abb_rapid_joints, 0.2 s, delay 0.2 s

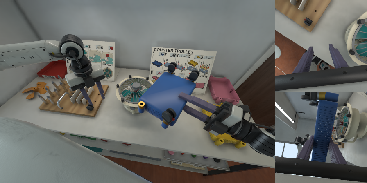R joints 50 59 -77 111 -1 27 -29, 439 -26 269, 23 97 0, 0 0 -100, 44. L joints 90 78 -91 124 -91 89 -76, 356 340 190, 0 0 -100, 85 -52 0, 52. Torso joints 370. Base. Head 23 48. Camera 142 31 598, 62 26 -74, 39 -92 0
T_ROB_R: MoveAbsJ [49.6,58.9,-76.5,110.8,-0.8,27.1,-28.6], vmax, fine, tool0;
T_ROB_R: g_MoveTo 44.4;
T_ROB_L: MoveAbsJ [89.6,78.0,-90.9,123.7,-90.8,89.2,-76.0], vmax, fine, tool0;
T_ROB_L: g_MoveTo 51.8;
Set_torso [370.5];
Set_base [0.0,0.0,0.0];
Set_head [23.0,48.0];

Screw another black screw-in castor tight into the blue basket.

T_ROB_R: MoveAbsJ [47.5,60.7,-74.6,114.0,0.6,25.3,-30.4], vmax, fine, tool0;
T_ROB_R: g_MoveTo 35.1;
T_ROB_L: MoveAbsJ [82.0,84.4,-93.7,115.0,-95.8,79.9,-57.9], vmax, fine, tool0;
Set_base [0.1,0.0,0.0];
